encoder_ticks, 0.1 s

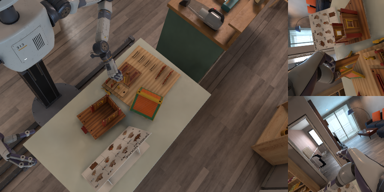R joints -2 67 26 135 -125 48 -79, 507 -299 619, 60 74 -30, 80 -58 14, 96, tips 15 -12 123, 21 106 124, 4 106 125, -13 107 122, -28 104 102. L joints -3 67 -37 131 -2 -50 4, 430 304 223, 52 50 -69, -59 80 13, 0, tips 17 -41 124, 21 -57 124, 5 -54 121, -10 -40 66, -22 -39 60. Torso joints 903. Base. Camera 838 -230 1581, -15 36 -92, 76 64 13
2022,2809,2342,3583,624,2588,1151,96,15,-12,123,21,106,124,4,106,125,-13,107,122,-28,104,102,2009,2815,1626,3539,2020,1483,2091,0,17,-41,124,21,-57,124,5,-54,121,-10,-40,66,-22,-39,60,903,0,0,2048

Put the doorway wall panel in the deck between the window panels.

2022,2809,2342,3582,624,2588,1150,96,15,-12,123,21,106,124,4,106,125,-13,107,122,-28,104,102,2098,2774,1572,3561,2096,1481,1969,0,18,-60,116,21,-48,120,4,-46,117,-10,-40,66,-21,-40,60,903,0,0,2048
